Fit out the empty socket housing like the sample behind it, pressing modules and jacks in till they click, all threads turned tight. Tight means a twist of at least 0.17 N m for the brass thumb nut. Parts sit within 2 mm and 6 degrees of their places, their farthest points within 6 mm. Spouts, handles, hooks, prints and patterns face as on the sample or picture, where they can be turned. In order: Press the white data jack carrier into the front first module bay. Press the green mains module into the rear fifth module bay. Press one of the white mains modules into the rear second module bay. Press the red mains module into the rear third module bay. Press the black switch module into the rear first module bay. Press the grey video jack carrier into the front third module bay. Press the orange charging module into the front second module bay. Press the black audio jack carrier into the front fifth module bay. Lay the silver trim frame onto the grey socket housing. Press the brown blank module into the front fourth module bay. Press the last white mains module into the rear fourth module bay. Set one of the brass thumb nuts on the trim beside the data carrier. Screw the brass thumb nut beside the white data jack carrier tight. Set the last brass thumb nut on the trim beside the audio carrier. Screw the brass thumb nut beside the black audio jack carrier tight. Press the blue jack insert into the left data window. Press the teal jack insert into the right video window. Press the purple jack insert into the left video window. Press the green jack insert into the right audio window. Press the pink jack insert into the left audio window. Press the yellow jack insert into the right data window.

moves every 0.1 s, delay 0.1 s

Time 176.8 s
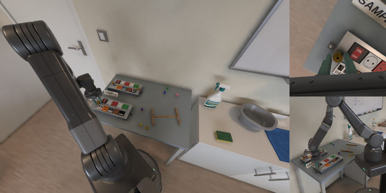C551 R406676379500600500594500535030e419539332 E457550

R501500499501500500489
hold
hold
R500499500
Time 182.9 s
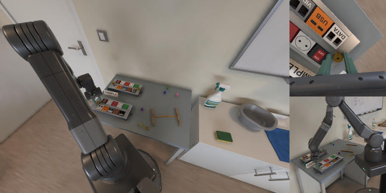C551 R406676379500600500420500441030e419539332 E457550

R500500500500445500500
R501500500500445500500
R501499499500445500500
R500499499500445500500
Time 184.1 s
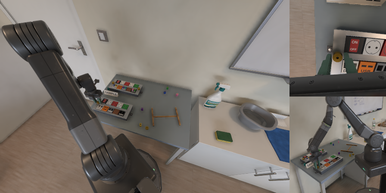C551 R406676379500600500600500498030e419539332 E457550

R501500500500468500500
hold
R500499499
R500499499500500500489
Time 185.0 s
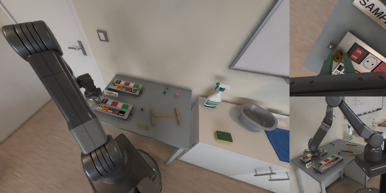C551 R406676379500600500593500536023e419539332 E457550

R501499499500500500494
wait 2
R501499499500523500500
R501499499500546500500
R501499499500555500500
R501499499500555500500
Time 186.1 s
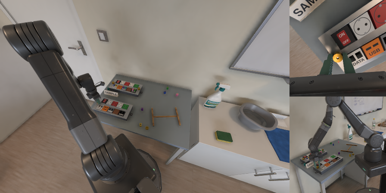C551 R407676379500600500554500416023e419539332 E457550

R500499499500555500500
R500499499500555500500
R500499499500555500500
R501499499500555500500
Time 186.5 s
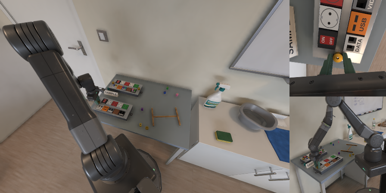C551 R406676379500600500484500401023e419539332 E457550

R501499499500555499500
R501499499500555499500
R501499499500555500500
R501499499500555500500
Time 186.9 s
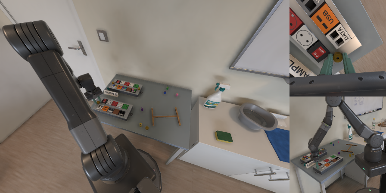C551 R406676379500600500417500445023e419539332 E457550

R501499499500555500500
R501499499500555500500
R501499499500555500500
R501499499500555500500
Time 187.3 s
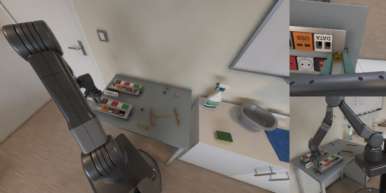C551 R406676379499600500406499534023e419539332 E457550

R501499499500555500500
R501499499500555500500
R501499499500555500500
R501499499500555500500
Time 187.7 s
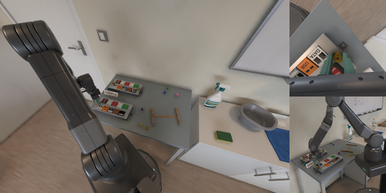C551 R406676379500600500461499592023e419539332 E457550

R501499499500555500500
R501499499500555500500
R501499499500555500500
R501499499500552500510
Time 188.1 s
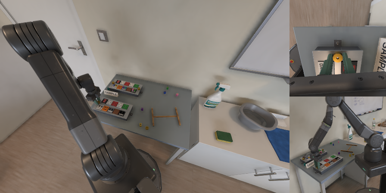C551 R406676379500600501532500595023e419539332 E457550

R501499499500533500506
hold
hold
hold
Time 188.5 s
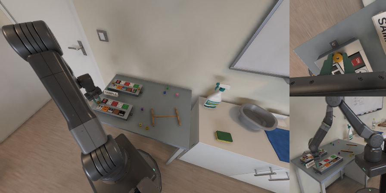C551 R406676379500600500566500575029e419539332 E457550

hold
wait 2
R500499499500477500500
R500499499500454500500
R501499499500446500500
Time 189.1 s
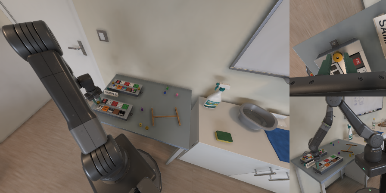C551 R406676379500600500547500588029e419539332 E457550

R501500499500445500500
R500500499500445500500
R500499499500445500500
R500499499500445500500
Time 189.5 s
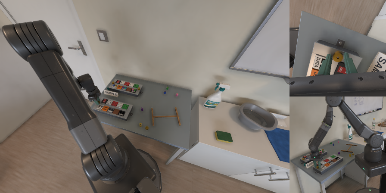C551 R406676379500600500467500594029e419539332 E457550

R500499499500445500500
R500500499500445500500
R500499499500445500500
R501499499500445500500
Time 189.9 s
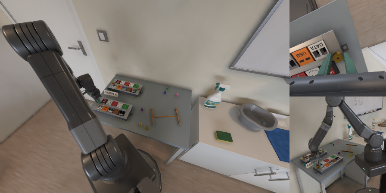C551 R406676379500600500413500549029e419539332 E457550

R501499500500445500500
R501500500500445500500
R500500499500445500500
R500499499500445500500
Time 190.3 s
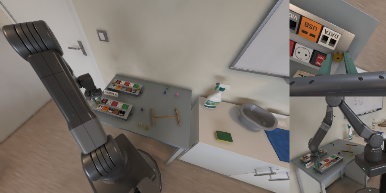C551 R407676379500600500405500469029e419539333 E457550

R500499499500444500500
R500499499500444500500
R500499499500445500500
R501499499501445500500
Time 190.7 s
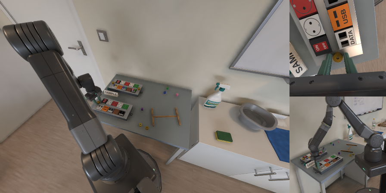C551 R406676379500600499460499409029e419539333 E457550

R501499499501445500500
R500500499500445500500
R500500499500445500500
R500499500500445500500
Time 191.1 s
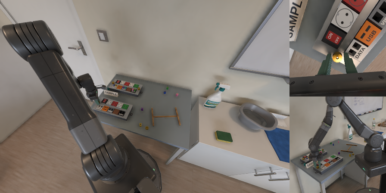C551 R406676379500600500540500408029e419539332 E457550

R500499499500445500500
R500499499500445500500
R501499499500445500500
R501499500500445500500
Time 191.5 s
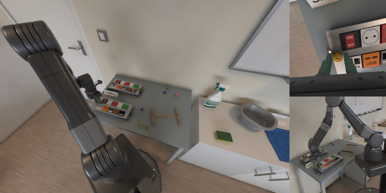C551 R406676379500600500597500477029e419539332 E457550

R501500499500449500500
R500500499500468501500
R500499499500488501500
hold
